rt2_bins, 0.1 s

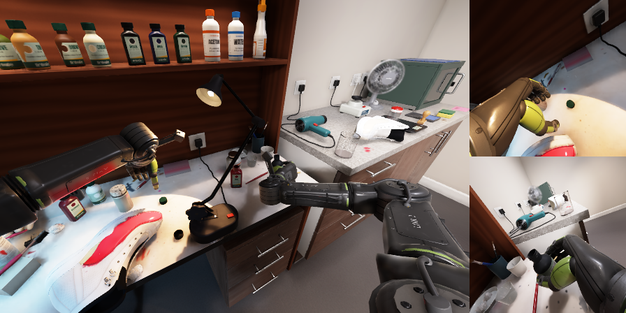R 535 -488 104, 85 -32 -42, -28 -95 15, 41, tips 15 16 125, 21 71 125, 3 73 125, -12 70 122, -28 68 109. L 633 -25 145, 0 1 -100, -98 -18 0, 53, tips 15 -13 124, 21 -80 125, 4 -81 125, -13 -81 121, -28 -83 109. Camera 101 -46 528, 74 -41 -54, -48 -88 0

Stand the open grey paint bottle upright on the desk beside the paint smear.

0 124 131 123 132 122 126 186 128 128 128 128 128 128 128 128 128 128 128 128 128 128 128 128 128 128 128 128 128 115 128 128 128 128 128 128 128 128 128 128 128 128 128 128 128
